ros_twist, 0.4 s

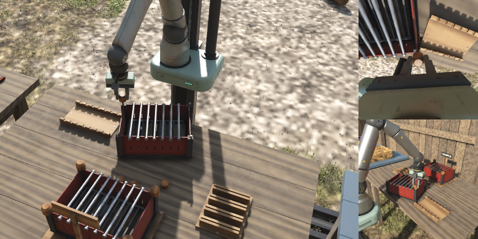R 445 -68 163, -11 -5 -99, 38 -92 0, 31. Base. Camera 1508 587 1189, -69 -26 -68, -38 93 3

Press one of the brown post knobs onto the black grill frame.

twist: {linear: {x: 0.002, y: 0.000, z: -0.033}, angular: {x: 0.00, y: 0.00, z: 0.00}}
gripper: {position: 0.021}
cmd_vel: {linear: {x: 0.000, y: 0.000}, angular: {z: 0.000}}
